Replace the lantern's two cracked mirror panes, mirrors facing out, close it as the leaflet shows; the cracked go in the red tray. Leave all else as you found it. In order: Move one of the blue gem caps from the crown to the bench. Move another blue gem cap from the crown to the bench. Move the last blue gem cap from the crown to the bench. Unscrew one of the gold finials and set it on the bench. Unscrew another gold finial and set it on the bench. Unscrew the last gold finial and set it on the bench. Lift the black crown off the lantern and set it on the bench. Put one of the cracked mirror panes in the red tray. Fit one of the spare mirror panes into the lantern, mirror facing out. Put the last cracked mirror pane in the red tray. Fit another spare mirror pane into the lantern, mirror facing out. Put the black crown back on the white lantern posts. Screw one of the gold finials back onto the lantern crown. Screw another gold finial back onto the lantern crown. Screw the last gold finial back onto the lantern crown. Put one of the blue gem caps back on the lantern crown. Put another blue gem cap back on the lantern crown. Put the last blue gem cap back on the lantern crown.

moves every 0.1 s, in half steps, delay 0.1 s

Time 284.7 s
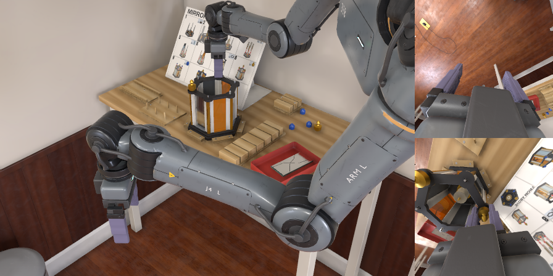C536 R505689606500600500515500599025e549622528 L452671416500600500506500600094e533629377

R501502496500620500500
R501502496500618500500e473490499
R501502496500618500500
R499502496500618500500
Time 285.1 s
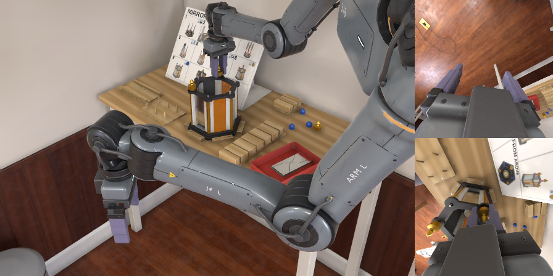C536 R505689607500600501587500550025e545621527 L452671416500600500506500600094e533629377

R499502496499618502500
R499502497499618502500
R497502497499620502500
R497502497499620502500
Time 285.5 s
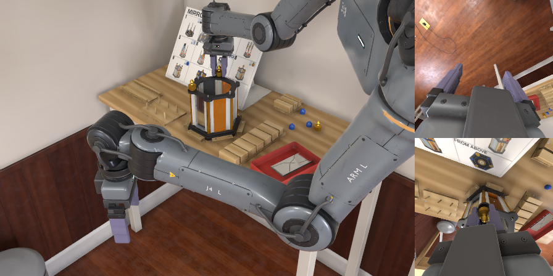C536 R505689607500600501593500464025e538616528 L452671416500600500506500600094e533629377

R497502497499610502512
R497502497500568500500
R497502497500524500500
hold
